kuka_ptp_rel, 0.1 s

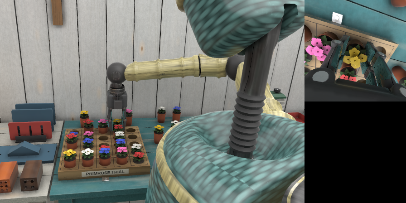R joints 108 41 71 97 102 82 -102, 786 -185 915, 0 0 -100, -43 -90 0, 38. Torso joints 545. Base. Camera -198 382 1475, 74 -56 -37, -59 -81 5

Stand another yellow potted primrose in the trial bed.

PTP_REL {A1 0.00, A2 0.02, A3 0.00, A4 -0.04, A5 0.01, A6 0.01, A7 -0.06}
GRIP(53.1)
